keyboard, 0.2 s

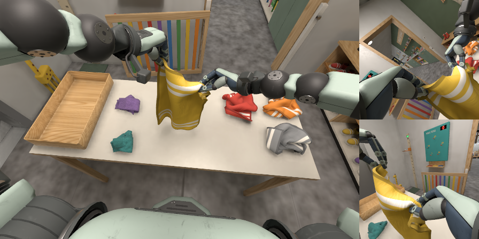R 69 381 351, -82 55 -15, -19 -1 98, 1, tips 17 33 105, 16 49 106, 3 44 105, -11 39 102. L -45 284 364, 19 94 29, -55 35 -76, 0, tips 13 -32 106, 17 -45 106, 2 -40 107, -11 -38 102. Base. Head 5 58. Camera 686, 0 85 53, 100 0 0

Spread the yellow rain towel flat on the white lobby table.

R> a13 f9 k1 e3 j6 x1 L> a1 r6 w1
